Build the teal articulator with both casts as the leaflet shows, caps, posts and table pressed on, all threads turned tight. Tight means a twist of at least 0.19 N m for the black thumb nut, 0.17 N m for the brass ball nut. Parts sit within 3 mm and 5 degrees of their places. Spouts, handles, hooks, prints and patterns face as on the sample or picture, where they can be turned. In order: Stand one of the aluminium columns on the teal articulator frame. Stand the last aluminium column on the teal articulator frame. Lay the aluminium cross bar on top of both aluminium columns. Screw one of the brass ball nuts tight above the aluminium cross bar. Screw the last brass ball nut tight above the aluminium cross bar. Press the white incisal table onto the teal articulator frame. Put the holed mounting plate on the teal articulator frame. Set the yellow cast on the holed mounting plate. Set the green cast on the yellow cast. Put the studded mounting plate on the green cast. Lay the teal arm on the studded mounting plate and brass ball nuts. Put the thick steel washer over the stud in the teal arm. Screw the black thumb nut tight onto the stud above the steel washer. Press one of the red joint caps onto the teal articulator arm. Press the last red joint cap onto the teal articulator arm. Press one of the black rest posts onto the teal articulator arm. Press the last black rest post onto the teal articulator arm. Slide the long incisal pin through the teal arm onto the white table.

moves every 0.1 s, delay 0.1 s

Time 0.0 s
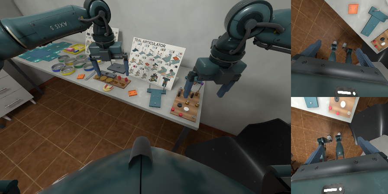C547 R551567313501600499600500502110e619523283 L467567348501600501600499503110e409524301 E498547

hold
B501501499
B505505495
B510510489
B515515484
B520519479
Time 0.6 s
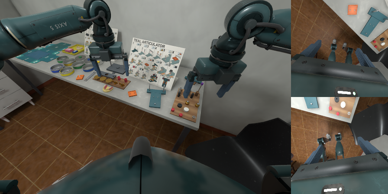C547 R551567313500600499600500502110e618523283 L467567348501600501600499503110e408524301 E498547

B524523474
B529527470
B532530467
B535533464
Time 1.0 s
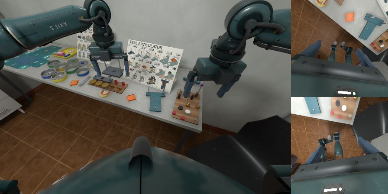C547 R551567313500600500600500502110e618523283 L467567348501600501600499503110e408524301 E498547

B537535461
B539536459
B540537458
B540537458
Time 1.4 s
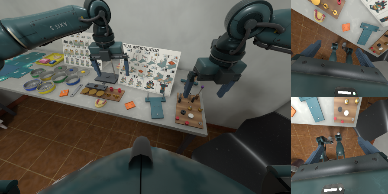C547 R551567313500600499600500502110e619523283 L467567348501600501600499503110e409524301 E498547

B539536459
B538535461
B536534462
B534532464
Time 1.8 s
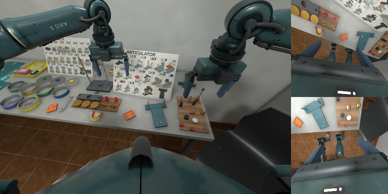C547 R551567313500600499600500502110e619523283 L467567348501600501600499503110e409524301 E498547

B531529468
B527526472
B522521476
B518517480
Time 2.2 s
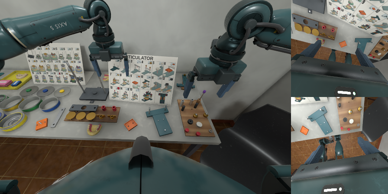C547 R551567313501600499600499502110e619523282 L467567348501600500600499503110e409524301 E498547

B513513486
B508509491
hold
hold
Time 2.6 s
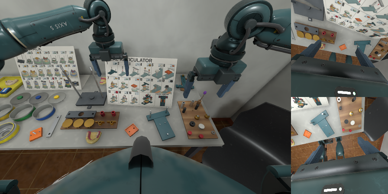C547 R551567313501600499600499502110e619523282 L467567348501600500600499503110e409524301 E498547

hold
hold
hold
R501504507500502500460
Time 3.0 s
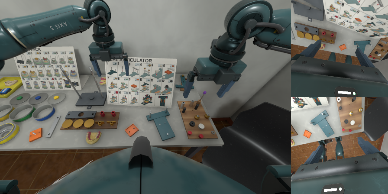C547 R551567313500600499600500502110e619523283 L467567348501600501600499503110e409524301 E498547

R503510515500503500460
R505524524500505500460
R506538531500507500460
R507547534500508500460
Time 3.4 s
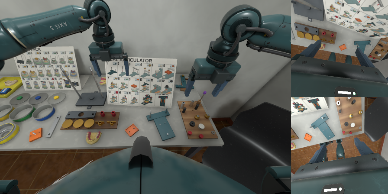C547 R552571319500600499600500498086e618525284 L467567348501600501600499503110e409524301 E498547

R507547534500508500460
R507547535501508500462e492515511
R506547535501507500500
R507547535501508500500
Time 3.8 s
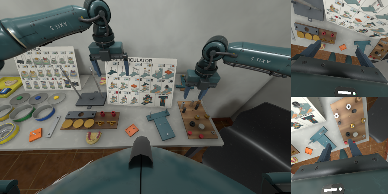C547 R555591333500600499599500487049e615532289 L467567348501600501600499503110e409524301 E498547

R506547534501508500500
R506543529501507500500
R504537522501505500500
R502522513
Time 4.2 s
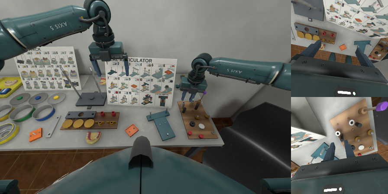C547 R558610346500600499597499476030e609540295 L467567348501600501600499503110e409524301 E498547

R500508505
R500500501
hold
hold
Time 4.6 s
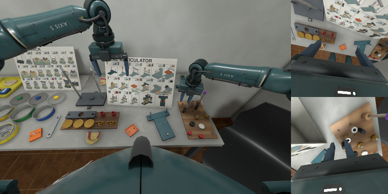C547 R558616349500600499597500474030e607543296 L467567348501600501600499503110e409524301 E498547

hold
R505495499500501500500
R511492497500502501500
R516498495500503501500
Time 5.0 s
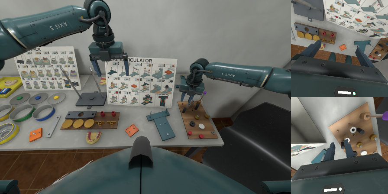C547 R560614349500600500596500473030e608542296 L467567348501600501600499503110e409524301 E498547

R518507494499504500500
R512508496
R504504499
hold
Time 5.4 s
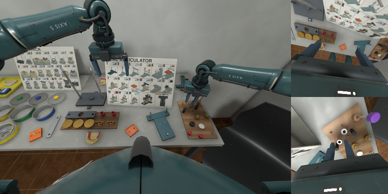C547 R565616347500600499595500469030e612543292 L467567348501600501600499503110e408524301 E498547

hold
R500508500
R500517500
R500520499
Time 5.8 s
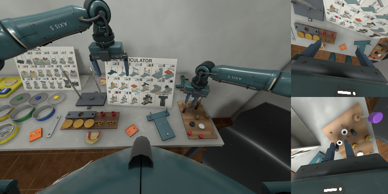C547 R565618347500600499595500469030e612543292 L467567348501600501600499503110e409524301 E498547

R500515500501500500500
R500508500
R500503500
hold
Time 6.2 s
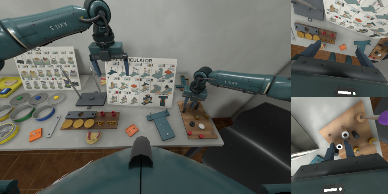C547 R565624347500600500595500469030e611546292 L467567348501600501600499503110e409524301 E498547

R500500500500500500470
hold
hold
hold
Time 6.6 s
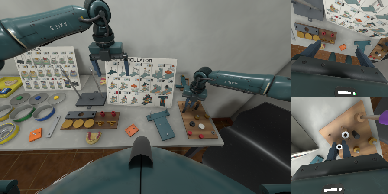C547 R565624347500600500595500469016e611546292 L467567348501600501600499503110e409524301 E498547

hold
hold
R500499500
R500492500
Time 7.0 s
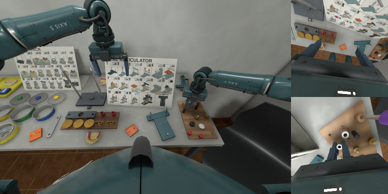C547 R565624347500600500595500469015e611546292 L467567348501600501600499503110e409524301 E498547

R500482500e502488500
R500466500e504483498
R498456499499499500500e505482496
R487460496499496500500e499484502
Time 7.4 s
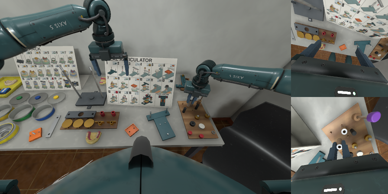C547 R565613347500600500595500470015e612542292 L467567348501600501600499503110e409525301 E498547

R474473492500492500500
R460487489500488500500
R452495487500486500500
R449499485499484500500
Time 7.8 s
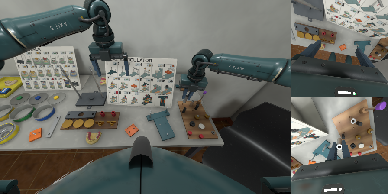C547 R553603344500600499598500482015e610537294 L467567348501600501600499503110e409524301 E498547

R448500485500484500500
R448500485500484500500
R447499485500484501500
R447499485500484501500e464499519
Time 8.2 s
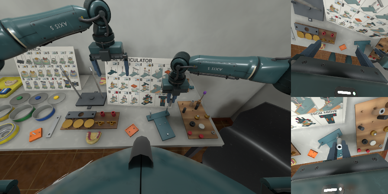C547 R531603338500600499600500506015e599538303 L467567348501600501600499503110e409524301 E498547

R449500485500485500500e462498517
R457503487500487500500
R468506491500490500500
R482506495500494501500
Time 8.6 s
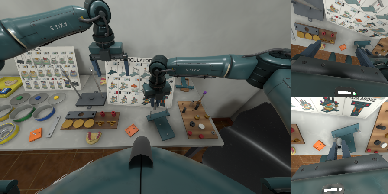C547 R512604332500600499597500526015e584538310 L467567348501600501600499503110e409524301 E498547

hold
R500500500
hold
R500500500500500500506
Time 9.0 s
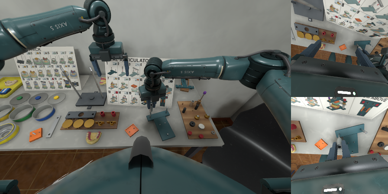C547 R509605331500600499596501529015e580539311 L467567348501600501600499503110e409524301 E498547

R499502501
R499505501
R499506501500500499500
R500507501
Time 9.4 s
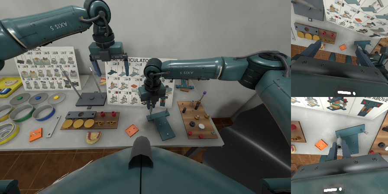C547 R509607331500600499596500529016e580539311 L467567348501600501600499503110e409524301 E498547

R500511500
R501517500
R501520500
R500521500
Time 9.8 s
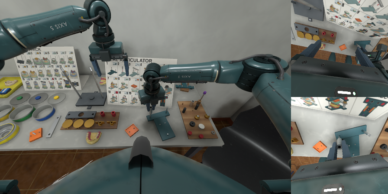C547 R509612331501600499596500529016e579542311 L467567348501600501600499503110e409524301 E498547

R500521500
R500521500
R500516500
R500511500
